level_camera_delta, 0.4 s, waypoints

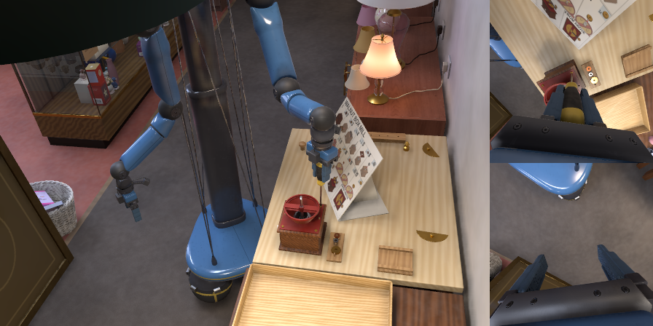R -617 1385 1509, 0 100 0, 53 0 -85, 94. L 145 1053 1256, -3 100 0, 63 2 -77, 30. Base. Camera 2111, -6 61 79, 99 10 0

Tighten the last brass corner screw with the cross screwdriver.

R500500500 L509485450500392498470 B500500500
